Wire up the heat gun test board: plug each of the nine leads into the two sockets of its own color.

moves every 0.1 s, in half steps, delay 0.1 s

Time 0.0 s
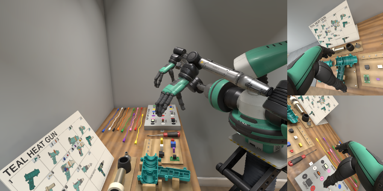C516 R530559511500600501406500467096t515488623i521606624m504606625r487607622l472604602e590572562 L522565416500600501594500533096t515512623i521394624m504394625r487393622l472396602e591539354

hold
Rm500498500
Ri498500500m500481499r500489501l500498501
Ri496500500m500456485r500458494l502476507
Ri495500500m502446462r502437467l506446496
Rm502460457r503451448l507440468
Ri498500500m502484470l505463455
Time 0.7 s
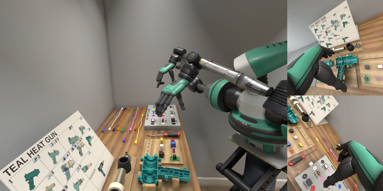C516 R530559511500600501406500467076t515488623i517605624m505552598r489549601l476561605e590572562 L522565416500600501594500533096t515512623i521394624m504394625r487393622l472396602e591539354

Rl501490466
Rm500499494l500500486
Rm500500496r500500498l500502495
Rm500500497r500501496l500501497 L504472491496506500500
L510432479491516500500
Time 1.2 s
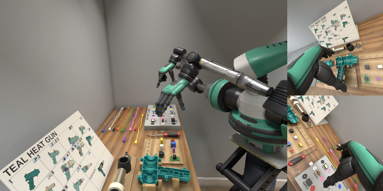C516 R530559511500600501406500467072t515488623i515606624m506544575r490540569l478539561e590572562 L522563416500600500595500532096t515512623i521394624m504394625r487393622l472396602e592539354

Rr500500498 L519402466487524500500
Rr500500499 L523398457487528500500
L527402451486526503500e535468485
L526406444486526503500e537468484
L529406443486526503500
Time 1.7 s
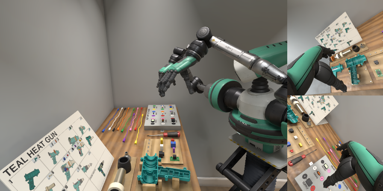C516 R530559511500600501406500467072t515488623i515606624m506544575r490540566l478539560e590572562 L527541406498599489599503512096t515512623i521394624m504394625r487393622l472396602e597533352

L530408440487526502500
L530410440487524505500
L529410438487524505500
L530410440488524506500
L528410441488524506500
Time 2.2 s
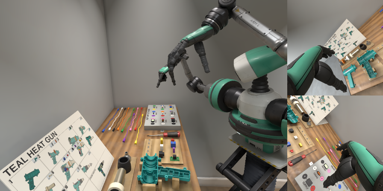C516 R530559511500600501406500467072t515488623i515606624m506544575r490540566l478539560e590572562 L534517390491597479599507489096t515512623i521394624m504394625r487393622l472396602e605527349

L528408445488524506500e530468510
L526404449488526506500
L525398456487526509500
L520398463487526509500
L512422476490518507500
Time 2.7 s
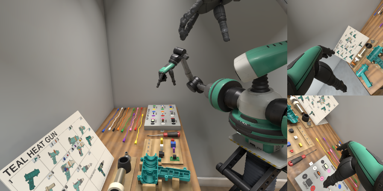C516 R530559511500600501406500467072t515488623i515606624m506544575r490540566l478539560e591571562 L540490375478593472593511464096t515512623i521394624m504394625r487393622l472396602e612516356

L505462488
L501490497498502501500
L499500498
hold
hold
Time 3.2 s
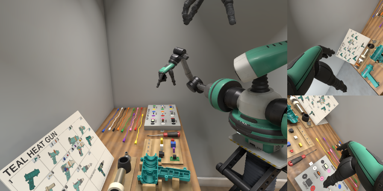C516 R530559511500600501406500467072t515488623i515606624m506544575r490540566l478539560e591572562 L541485374475592471591512460096t515512623i521394624m504394625r487393622l472396602e613514361

B501499494
B504495479
B508491463
B509489454
B508491459
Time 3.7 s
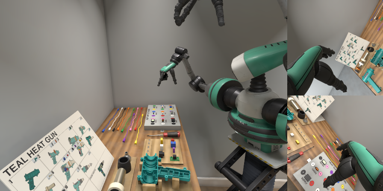C516 R533559523500600501403500475072t515488623i515606624m506544575r490540566l478539560e598571568 L532485385473592473587512452096t515512623i521394624m504394625r487393622l472396602e603514366

B505495474
hold
hold
L505500489501500502500
L500500500
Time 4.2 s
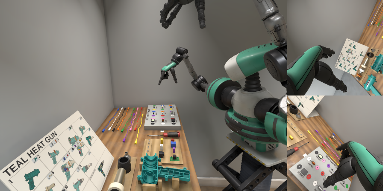C516 R535558528500600501402500479072t515488623i515606624m506544575r490540566l478539560e602571571 L528485390471592474585512449096t515512623i521394624m504394625r487393622l472396602e598514368

hold
hold
hold
hold
hold
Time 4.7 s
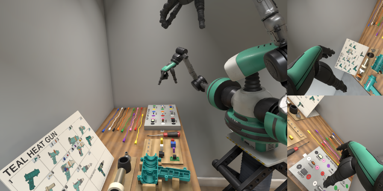C516 R535559529500600501402500480072t515488623i515606624m506544575r490540566l478539560e602572571 L528485391471592474585512448096t515512623i521394624m504394625r487393622l472396602e597514368

hold
hold
R498500501
R496502498498502501500
R492504496497502499500
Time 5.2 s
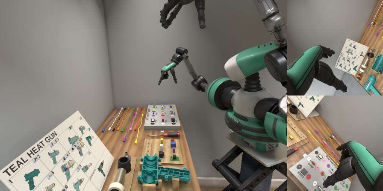C516 R535559529500600501402500480072t515488623i515606624m506544575r490540566l478539560e602571571 L528485391471592474585512448096t515512623i521394624m504394625r487393622l472396602e597514368

R488506496496504501500
R481508496494506499500
R477512494493506500500
R473516492491506501500e492508498 Le500500500
R469518490491508501500e490508500
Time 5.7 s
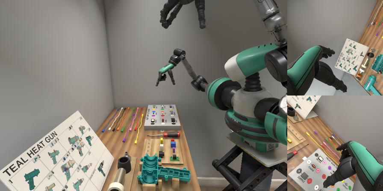C516 R529562527500600495401499484072t515488623i515606624m506544575r490540566l478539560e601572571 L528485391471592474585512448096t515512623i521394624m504394625r487393622l472396602e597514368

R466520489490510500500e490506500
R462524487488512501500e489506498 Le499500503
R459526487488512501500e491506497
R457526486488512501500e489506498 Le499500498
R457532486488512501500e491506497
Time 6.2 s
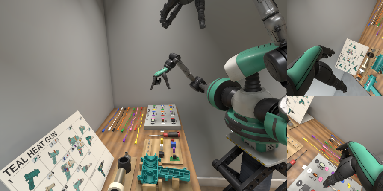C516 R519568523500599485400499494072t515488623i515606624m506544575r490540566l478539560e598573570 L528485391471592474585512448096t515512623i521394624m504394625r487393622l472396602e597514368

R454532486487514502500e489508498 Le499500498
R453538484487514502500e491506497
R454536483487514502500e488506496 Le499500498
R454542483488514501500e488508493
R454542483488514501500e491506497
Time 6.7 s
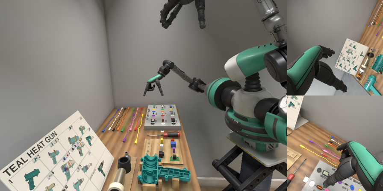C516 R507577518496597474400498506072t515488623i515606624m506544575r490540566l478539560e595575569 L528485391471592474585512448096t515512623i521394624m504394625r487393622l472396602e597514368

R457546483488514501500e492508496
R458548485489514502500e489506495
R461546486489512502500e489502495
R465550488491512501500e493504497
R468548488491512501500e492506496
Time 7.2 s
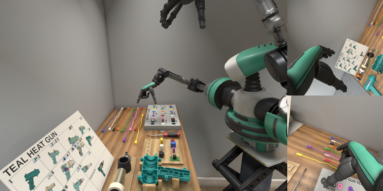C516 R497588514493594467401498516072t515488623i515606624m506544575r490540566l478539560e593575569 L528485391471592474585512448096t515512623i521394624m504394625r487393622l472396602e597514368

R469548490491512501500e489504495
R472544490491512501500e493500497
R475548493493510500500e495502496
R478546493494510502500e493504497
R479544495494510502500e493504497
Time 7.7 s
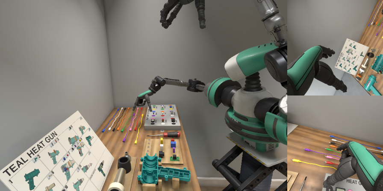C516 R489601511488591461404499526072t515488623i515606624m506544575r490540566l478539560e590576568 L528485391471592474585512448096t515512623i521394624m504394625r487393622l472396602e597514368

R483540497494508502500e497500499
R486538497494506502500e497496499
R490536500496506501500e501496502
R490528500496506501500e501496502
R493528500496506501500
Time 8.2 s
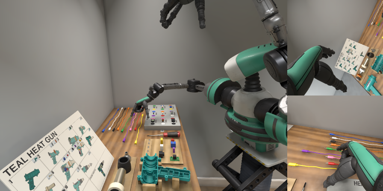C516 R486611510485589457405500532072t515488623i515606624m506544575r490540566l478539560e590575568 L528485391471592474585512448096t515512623i521394624m504394625r487393622l472396602e597514368

R496522501
R498522501497504499500
R497516502
R497512499498502501500
R499508498
